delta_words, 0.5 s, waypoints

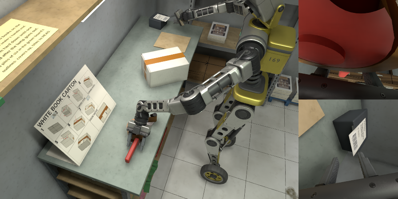R 187 987 1709, -51 53 67, -50 -82 27, 45. L -73 1059 624, -23 77 -60, 93 0 -36, 60. Base. Camera 1082, 0 75 66, 100 0 0

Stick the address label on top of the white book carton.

R left 47 down 7 away 31 cw 2 close 5 L right 0 tipaway 0 B500500500
